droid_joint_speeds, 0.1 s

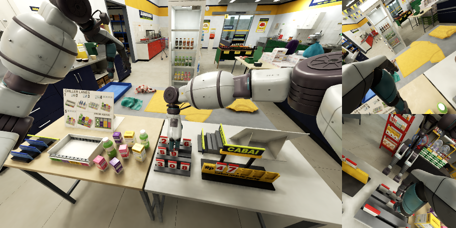R joints 122 12 -114 89 -48 83 61, 585 81 152, 7 1 -100, -99 -8 -7, 21, tips 21 37 153, 29 79 154, 6 78 155. L joints 90 55 -27 107 63 -105 31, 699 381 479, 0 0 -100, -100 0 0, 119, tips 22 14 152, 30 -130 154, 6 -130 154. Torso joints 483. Base. Camera 199 19 641, 78 17 -60, 22 -98 0

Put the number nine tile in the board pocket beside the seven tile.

[-0.08, -0.05, -0.03, -0.04, -0.05, -0.05, 0.00, 0.82, 0.000, 0.000, 0.000, 0.000, 0.000, 0.000, 0.000, 0.000, 0.000, 0.00, 0.00, 0.00, 0.00, 0.00, 0.01, -0.01, 0.00, 0.000, 0.000, 0.000, 0.000, 0.000, 0.000, 0.000, 0.000, 0.000, 0.000, 0.000, 0.000, 0.00]
